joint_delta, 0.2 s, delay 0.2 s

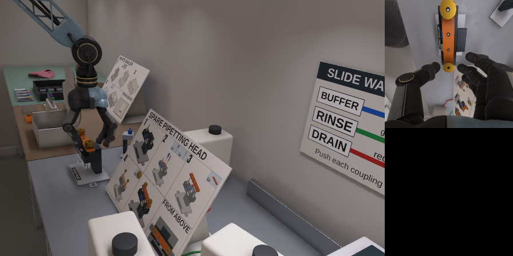R joints 15 33 11 103 -8 45 -5, 712 -71 158, 0 0 -100, 99 10 0, 40, tips 0 -33 176, 30 46 178, 0 31 178, -30 46 178. Torso joints 476. Camera 636 -1048 592, 38 85 -37, 92 -37 8

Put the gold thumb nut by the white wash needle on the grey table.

R409497382498588500885499t500500500i500500500m500500500r500500500
